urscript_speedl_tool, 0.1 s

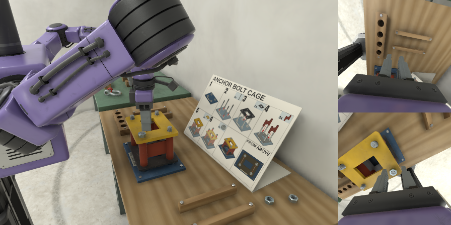R -76 338 627, 0 100 1, 4 1 -100, 38. L -173 326 1018, 0 100 0, 93 0 37, 20. Base. Camera 538, 0 43 90, 100 1 0

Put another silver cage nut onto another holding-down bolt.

speedl(in_tool([0.189, 0.148, 0.086, 0.00, -0.01, -1.44]), a=5) # right
rq_move(152) # right
speedl(in_tool([0.000, 0.000, 0.000, 0.00, 0.00, 0.00]), a=5) # left
rq_move(200) # left
set_base([0.000, 0.000, 0.00])
